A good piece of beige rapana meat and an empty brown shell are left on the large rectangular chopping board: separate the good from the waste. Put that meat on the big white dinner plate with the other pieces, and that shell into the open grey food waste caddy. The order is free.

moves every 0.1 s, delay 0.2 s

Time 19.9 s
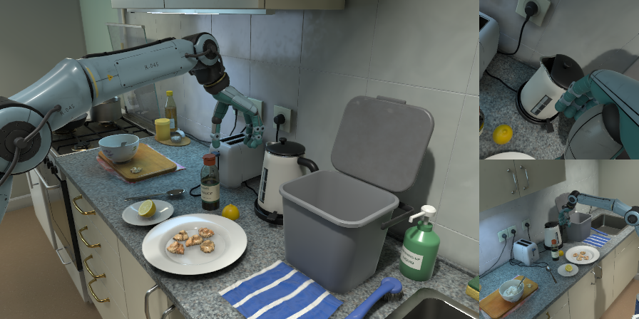C522 R494583482491600498587509549076t518509648i525602649m505603649r485603645l467606630e408546382

R447512553502483500500
R448514554503483500500
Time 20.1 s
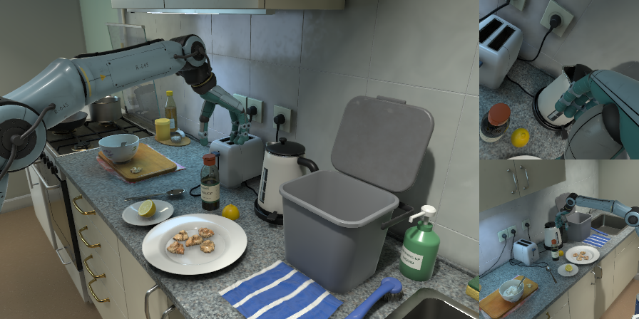C522 R485584491492600498582508556076t518509648i525602649m505603649r485603645l467606630e406546383

R449516555503484500500
R450518555503484500500
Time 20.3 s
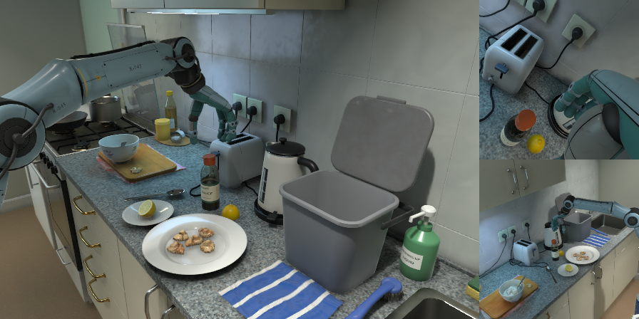C522 R478586497492600498578507562076t518509648i525602649m505603649r485603645l467606630e404547386

R452520556503484500500
R453522556502484500500
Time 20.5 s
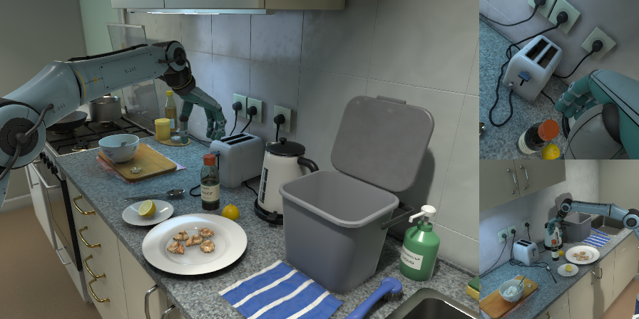C522 R468588508493600499570506571076t518509648i525602649m505603649r485603645l467606630e402548390

R454523557502483499500
R454524557503483499500
